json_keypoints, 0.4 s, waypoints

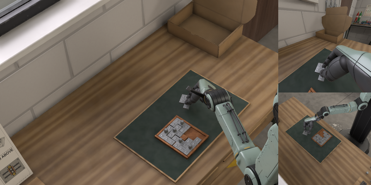R 616 -257 74, 51 21 -84, 38 -93 -1, 0, tips 20 42 148, 22 70 150, 8 54 76, -14 52 67. Base. Camera -140 700 1479, 49 -45 -74, -71 -70 -5
{"arm": {"points": [555.3, -282.7, 174.7, 612.2, -247.9, 74.4, 619.7, -266.6, 74.3], "thumb": [19.9, 42.4, 148.4], "index": [21.7, 69.6, 150.3], "middle": [8.2, 53.7, 75.8], "ring": [-13.6, 51.8, 67.3]}, "base": [0.0, 0.0, 0.000]}

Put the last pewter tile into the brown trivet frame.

{"arm": {"points": [533.1, -280.8, 174.8, 570.6, -225.2, 74.8, 585.2, -238.9, 74.7], "thumb": [21.8, 56.5, 144.2], "index": [24.4, 54.2, 144.5], "middle": [8.2, 53.6, 75.7], "ring": [-13.6, 51.2, 67.7]}, "base": [0.1, 0.0, 0.000]}
